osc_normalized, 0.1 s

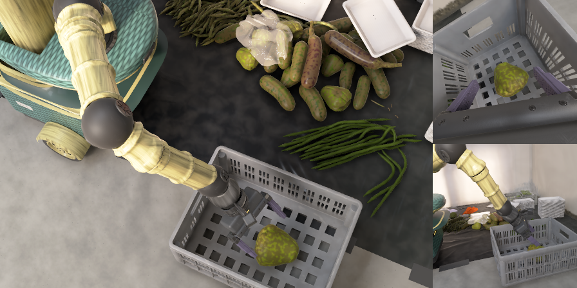R 642 -229 156, 64 -7 -76, -22 -97 -10, 110. Camera 793 -620 1578, -23 36 -90, 90 43 -7

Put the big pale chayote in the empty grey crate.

[-0.018, 0.001, 0.122, 0.000, 0.000, 0.000, -1.00]
